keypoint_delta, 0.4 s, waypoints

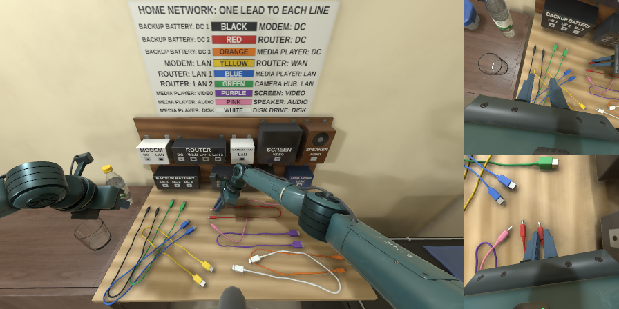R -62 570 440, -49 87 -8, -15 0 99, 10. L -319 373 296, -1 87 49, 100 0 1, 30. Base. Head 0 34. Camera 588, 0 56 83, 100 0 0

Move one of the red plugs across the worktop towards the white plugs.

R588392419491500539504500520 L500499500 B500500500
